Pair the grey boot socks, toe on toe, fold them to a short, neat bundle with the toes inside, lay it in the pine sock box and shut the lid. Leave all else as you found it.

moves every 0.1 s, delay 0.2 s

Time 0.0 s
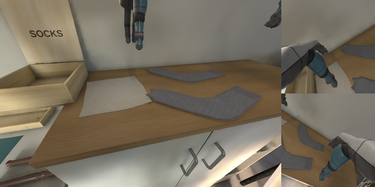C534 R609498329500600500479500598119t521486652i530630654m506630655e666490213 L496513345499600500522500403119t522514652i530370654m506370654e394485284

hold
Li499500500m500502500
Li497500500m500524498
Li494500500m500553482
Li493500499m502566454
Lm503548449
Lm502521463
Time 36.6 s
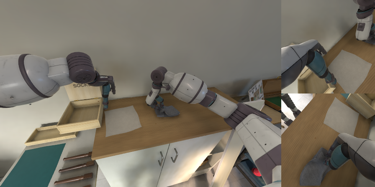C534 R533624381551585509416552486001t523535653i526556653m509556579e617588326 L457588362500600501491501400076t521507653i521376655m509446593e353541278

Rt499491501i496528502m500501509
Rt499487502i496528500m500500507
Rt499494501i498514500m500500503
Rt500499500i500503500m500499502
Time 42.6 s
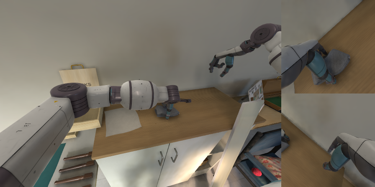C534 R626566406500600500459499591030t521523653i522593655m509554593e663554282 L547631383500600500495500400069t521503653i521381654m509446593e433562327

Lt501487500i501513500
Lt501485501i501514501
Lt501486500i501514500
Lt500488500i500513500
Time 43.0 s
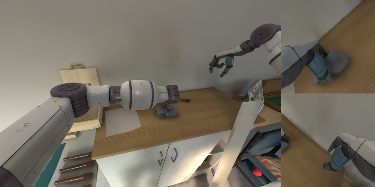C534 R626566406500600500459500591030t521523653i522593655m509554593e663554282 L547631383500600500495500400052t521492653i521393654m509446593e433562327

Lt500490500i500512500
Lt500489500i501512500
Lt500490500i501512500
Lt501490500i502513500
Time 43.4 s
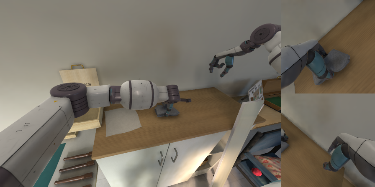C534 R626566406500600500459500591030t521523653i522593655m509554593e663554282 L547630383500600501495501400036t521482653i521405655m509446593e433562327

Lt501490500i502513500
Lt501489500i502514500
Lt500489500i501509499
Lt500489500i501510499
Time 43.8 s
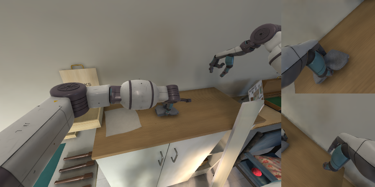C534 R626566406500600500459500591030t521523653i522593655m509554593e663554282 L547630383500600501495501400021t521472654i523415656m509446593e433562327

Lt500495500i501508499
Lt501487496i503518495m500500498
Lt503473490i506532488m500501496
Lt504464485i508539482
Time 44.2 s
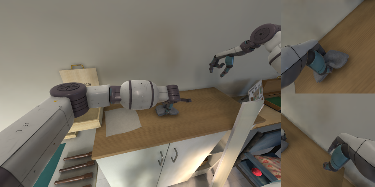C534 R626566406500600500459499591030t521523653i522593655m509554593e663554282 L547630383500600501495501400008t521463653i523423655m509446593e433562327

Lt504468487m500500496
Li501530485m500500496
Lm500500496
Lt505471489i505528487m500500496
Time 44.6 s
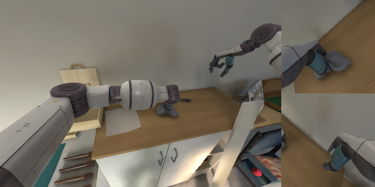C534 R626566406500600500459499591030t521523653i522593655m509554593e663554282 L547631383500600500495500400000t520459652i525432653m509446588e433562327

Lt505475491i505525489m500500496
Lt504479493i503520492m500500496
Lt503483495i502516494m500500496
Lt503487497i502513496m500499497
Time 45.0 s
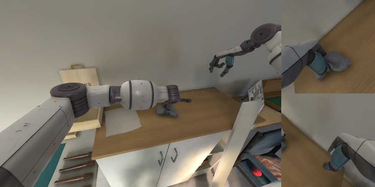C534 R626566406500600500459499591030t521523653i522593655m509554593e663554282 L547631383500600500495500400000t520459652i525432653m509446583e433562327

Lt503490498i502510497m500499498
Lt502492498i501507498m500498498
Lt502493499i501505499
Lt502495499i500504499m500499500
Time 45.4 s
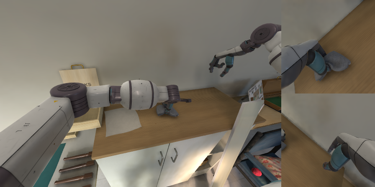C534 R626566406500600500459499591030t521523653i522593655m509554593e663554282 L547630383500600500495500400002t520461653i525432654m509444579e433562327

Lt502496499i500503499m500500502
Lt502496500i500502500m500501504
Lt502497500i500501500m500501505
L499502500m500501505
L499491500m500500504
L500476501m500500503
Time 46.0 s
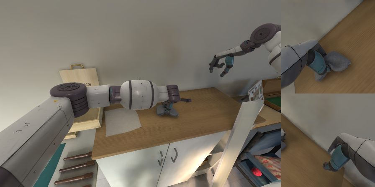C534 R626566406500600500459499591030t521523653i522593655m509554593e663554282 L547630383500600500495500400003t520462653i525431655m509445583e433562327

L500459501t501497500m500500503e499476502
L498452499m500500503e497471501
L492452497e491472499
L484457496m500500502e484476498
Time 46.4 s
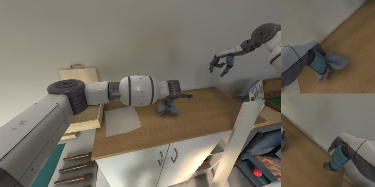C534 R626566406499600500459499591030t521523653i522593655m509554593e663554281 L547616382500600501495501400004t521462654i524430655m509445588e432554327

L480466496e480481497
L480476496e481487496
L487487498m500500501e488492497
hold
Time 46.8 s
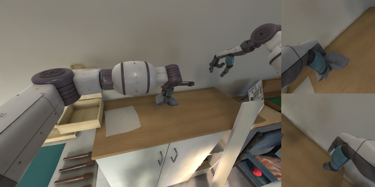C534 R626566406499600500459499591030t521523653i522593655m509554593e663554282 L540602381500600501495501400004t521462654i524430655m509446590e424546326

hold
hold
hold
L483500499500499500500
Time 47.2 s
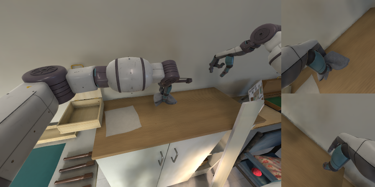C534 R626566406499600500459499591030t521523653i522593655m509554593e663554282 L538600381500600500495500400004t521462654i524430655m509446590e423545326

L465500497
L451499496500498500500e456500487
L445499496500498500500e452498484
L443499496500497500500e450498480
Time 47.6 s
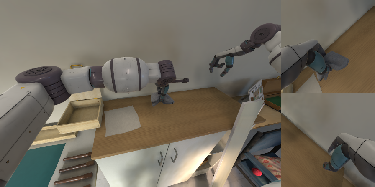C534 R626566406499600500459499591030t521523653i522593655m509554593e663554282 L529600380500600501496501400004t521462654i524430655m509446590e412545322

L443501496e451501478
L444500496499498500500e452500475
L443500496499498500500e454500474
L443499496499497500500e456499472
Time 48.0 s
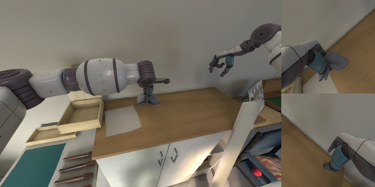C534 R626566406499600501459499591030t521523653i522593655m509554593e663554282 L506599378500600501499501400004t521462654i524430655m509446590e392545313

L443500496e457500470
L443499496499498501500e459500468
L443499496500498501500e461501466
L444499495500497500500m500500501e462501464
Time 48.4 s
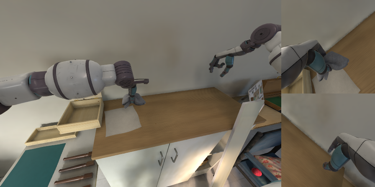C534 R626566406499600500459499591030t521523653i522593655m509554593e663554282 L479599376500600501503501400004t521462654i524430655m509446590e373545300

L444500495e464500463
L444500496499498500500e466500462
L443499496500497500500e469500462
L443499496500497500500e471500461
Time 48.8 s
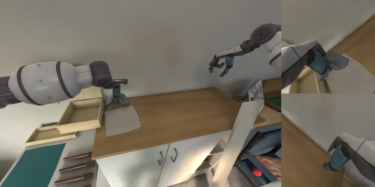C534 R626566406499600500459499591030t521523653i522593655m509554593e663554282 L458599374500600501506501400004t521462654i524430655m509446591e358545284

L443500495499498501500e474501461
L444499496500498501500e476501461
L443499496500497500500e478500461
L443501496e480501462
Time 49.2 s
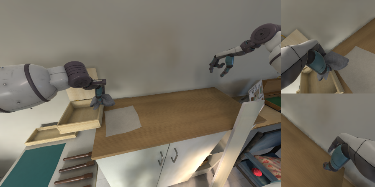C534 R626566406499600501459499591030t521523653i522593655m509554593e663554282 L431598372500600501510501400004t521462654i524430655m509446591e346546267

L445498496500498500500e483500463
L452499496500498500500e487500469
L462500497500498500500
L478501498
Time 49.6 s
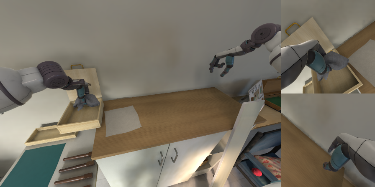C534 R626566406499600501459499591030t521523653i522593655m509554593e664554282 L409598370500600501513501401004t521462654i524430655m509446591e339546252

hold
L500500501500500501500
hold
hold
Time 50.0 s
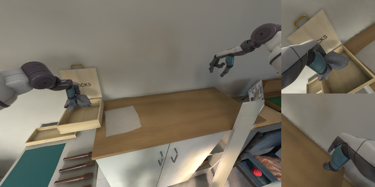C534 R626566406500600500459499591030t521523653i522593655m509554593e663554282 L403598369501600501514500401004t521462654i524430655m509446591e338546249

hold
L500516501
L499533502
L499547503
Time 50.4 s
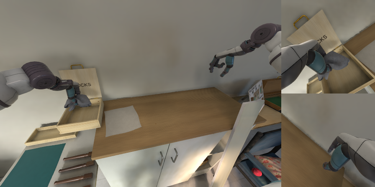C534 R626566406499600500459499591030t521523653i522593655m509554593e663554282 L403598370500600501514501401004t521462654i524430655m509446591e338547249

L499547504e502515503
L500542503e502512503
L500533501e501510501
L500527499e501510501
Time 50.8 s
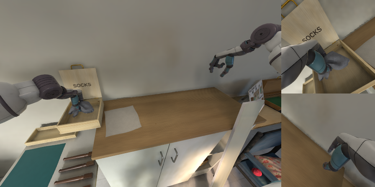C534 R626566406500600500459500591030t521523653i522593655m509554593e663554282 L403617371500600500513500401004t521462654i524430655m509446591e339553250

L500523499e501509501
L500514500
hold
hold
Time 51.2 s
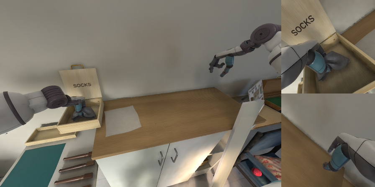C534 R626566406500600500459499591030t521523653i522593655m509554593e663554282 L403628371500600500513500401004t521462654i524430655m509446591e339557251

hold
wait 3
L499500500
hold
hold
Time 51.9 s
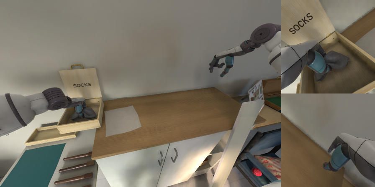C534 R626566406500600500459500591030t521523653i522593655m509554593e663554282 L403628371500600500514500401004t521462654i524430655m509446591e339557250

hold
Lt501500499i500499500
Lt501509500i499487501
Lt501519500i498474500m500500501
Lt500521500i497473499m500500502
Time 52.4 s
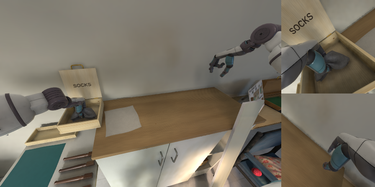C534 R626566406500600500459499591030t521523653i522593655m509554593e663554282 L402628371500600501514501401012t521467654i524423656m509446591e339557250

hold
Li499492499
hold
hold
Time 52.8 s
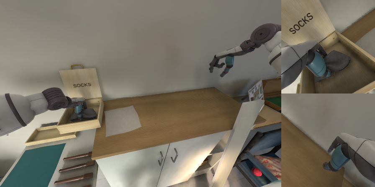C534 R626566406500600500459499591030t521523653i522593655m509554593e663554282 L402628371500600501514501401042t521484653i521399655m509446593e339557250

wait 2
L500494499502500500500
L501483497507500501500
L503476489510500503500
L505477477512500503500
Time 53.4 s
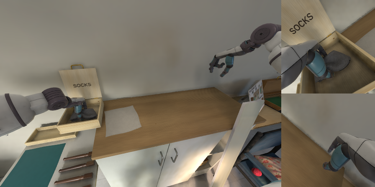C534 R626566406499600500459500591030t521523653i522593655m509554593e663554281 L403627371500600503514503401042t521485653i521399654m509446593e338556248

L506484471510500502500
L506491471507500502500
L506497475503500501500e495497481
L505500480
